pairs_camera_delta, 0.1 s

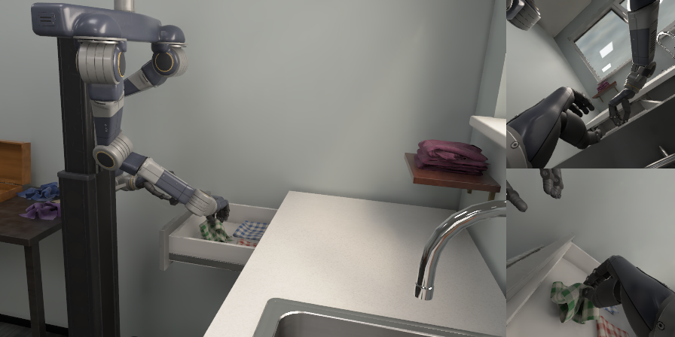R -138 181 1594, 7 74 67, 24 -66 71, 0, tips 17 38 124, 22 53 126, 4 51 125, -12 47 121, -28 49 109. L -303 82 1632, 82 56 -11, -49 80 35, 41, tips 15 -19 124, 21 -75 125, 4 -75 125, -13 -76 122, -27 -77 109. Base. Camera 1442, 5 -97 -25

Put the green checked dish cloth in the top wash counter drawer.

R: position x=-4 y=+13 z=-10 rotation rx=-2.0 ry=-0.2 rz=+0.4 thumb thumb_x=+3 thumb_y=+40 thumb_z=-22 index index_x=-4 index_y=-24 index_z=-13 middle middle_x=+1 middle_y=-11 middle_z=-6 ring ring_x=+0 ring_y=-1 ring_z=+0 little little_x=+0 little_y=+0 little_z=+0 | L: position x=+0 y=+0 z=+0 grip=+1 thumb thumb_x=+0 thumb_y=+0 thumb_z=+0 index index_x=+0 index_y=+0 index_z=+0 middle middle_x=+0 middle_y=+0 middle_z=+0 ring ring_x=+0 ring_y=+0 ring_z=+0 little little_x=+0 little_y=+0 little_z=+0
